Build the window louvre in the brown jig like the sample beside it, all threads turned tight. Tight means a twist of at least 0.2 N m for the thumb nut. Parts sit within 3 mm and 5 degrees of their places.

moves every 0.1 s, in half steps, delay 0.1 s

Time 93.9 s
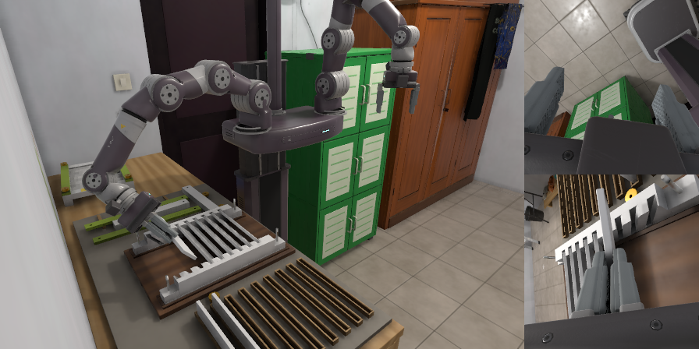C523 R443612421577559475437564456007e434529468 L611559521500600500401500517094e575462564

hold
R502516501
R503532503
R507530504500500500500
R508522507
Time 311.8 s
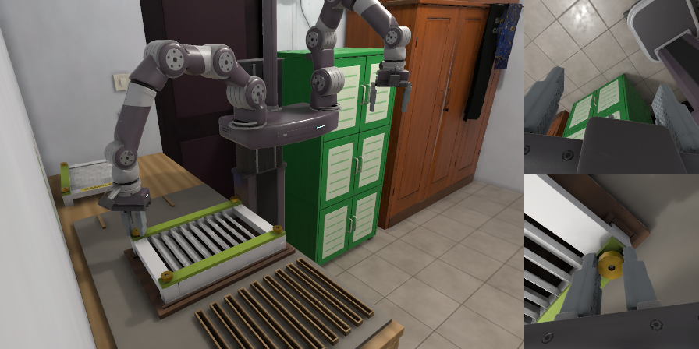C523 R410623446501600500404501530025e438509474 L607559527500600500402500518094e570465572

R502498501500542500500
hold
hold
R502498501500500500510
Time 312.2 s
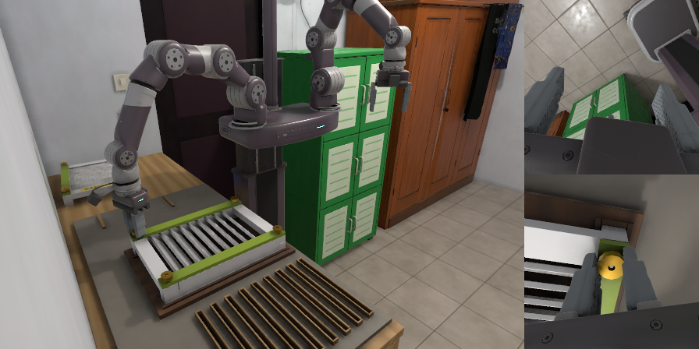C523 R410623446501600500418500557025e438509474 L607559527500600500402500518094e570465572

R502498501500500500509
hold
hold
R502498501500492500500
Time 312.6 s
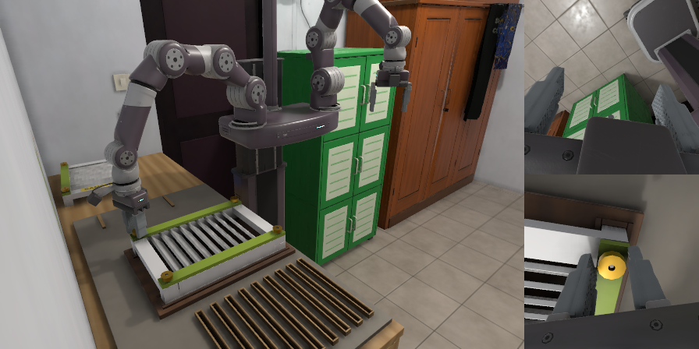C523 R410623445501600500418500557034e438509474 L607559527500600500402500518094e570465572

R502498501500450500500
R502498501500406500500
R502498501500386500500
R502498501500382500500
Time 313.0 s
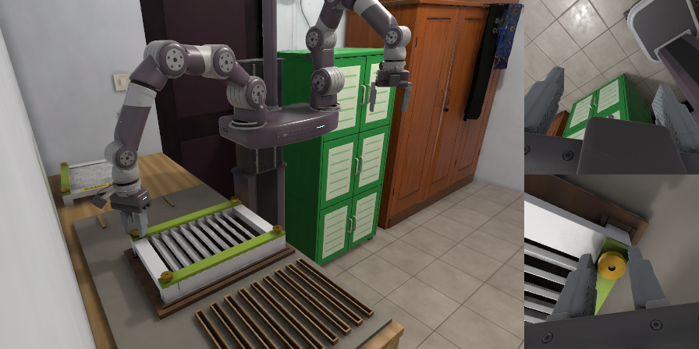C523 R410623445501600501401501512034e438509474 L607559527500600500402500518094e570465572

R502498501498382499500
R502498501498382499500
R500498503499384502500
R500498503499384502500
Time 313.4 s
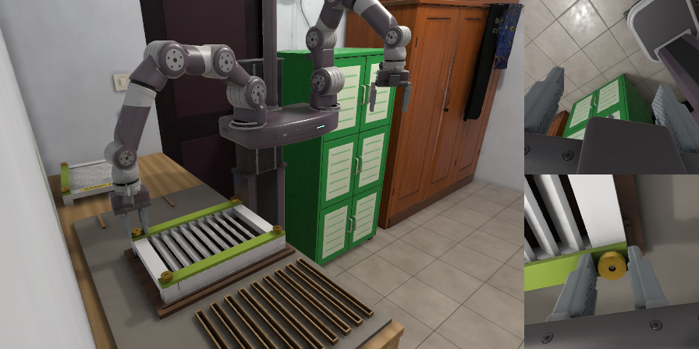C523 R410623445501600500422501438034e438509474 L607559527500600500402500518094e570465572

R502498501500382500500
R502498501500382500500
R502498501500384500500
R502498501500382500500
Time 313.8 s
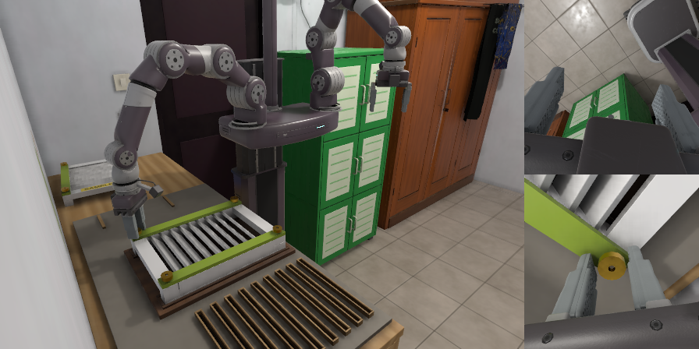C523 R410623446501600500511500401034e438509474 L607559527500600500402500518094e570465572

R502498501500382500500
R502498501500382500500
R502498501500384500500
R502498501500384500500
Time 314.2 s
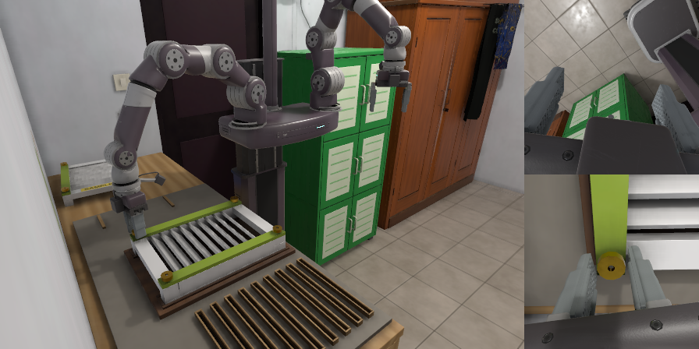C523 R410623445501600500585499447034e438509474 L607559527500600500402500518094e570465572

R502498501499382502500
R502498504499382502500
R502498504500384500500
R502498501500382500500
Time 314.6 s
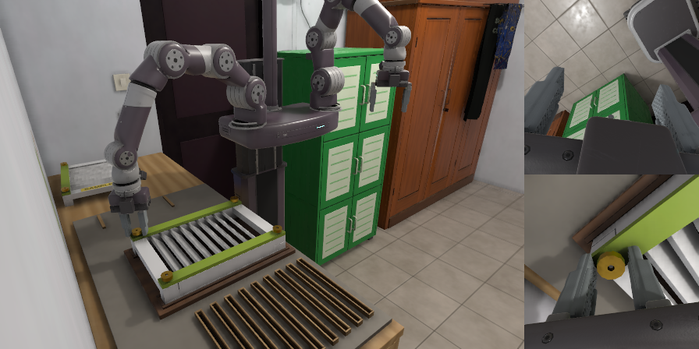C523 R410623446501600500594499533034e438509474 L607559527500600500402500518094e570465572

R500498500500382500500
R502498501499382502500
R502496501499384502500
R502496501500384500500
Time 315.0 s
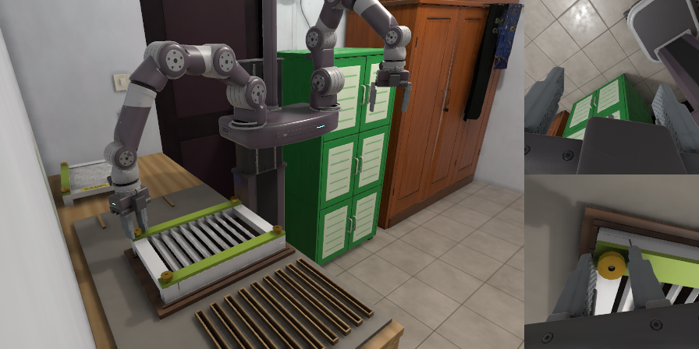C523 R410623446501600500532499595034e438509474 L607559527500600500402500518094e570465572

R502498501500382500500
R502500501499390502466
R502498501499434502500
R502498501500478500500
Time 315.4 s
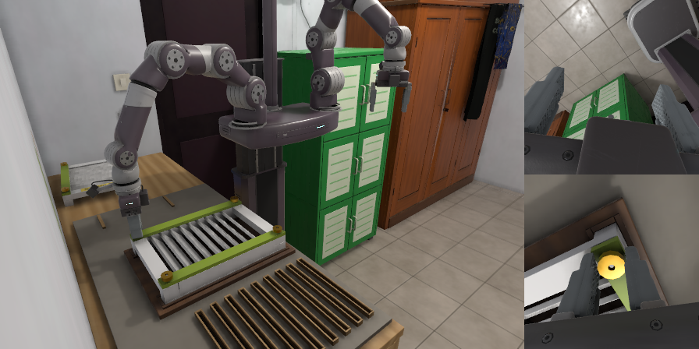C523 R410623446501600500453500588024e438509474 L607559527500600500402500518094e570465572

hold
R502498501500508500500
R502498501500550500500
R502498501500596500500
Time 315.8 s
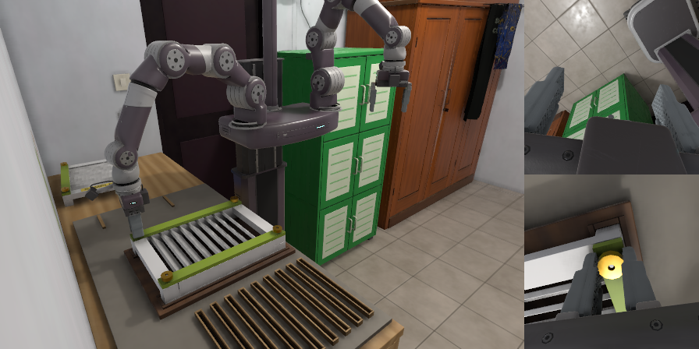C523 R410623446501600500456500590024e438509474 L607559527500600500402500518094e570465572

R502498501500614500500
R502498501500616500500
R502498501500618500500
R500498503500618500500
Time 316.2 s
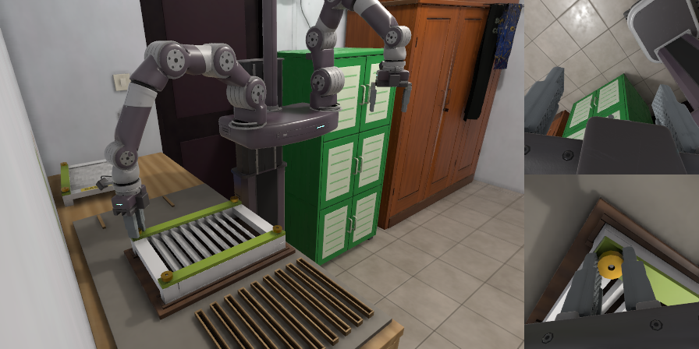C523 R410623445501600500528499596024e438509474 L607559527500600500402500518094e570465572

R500498503500618500500
R500498503500618500500
R503498503500616500500
R503498503500616500500
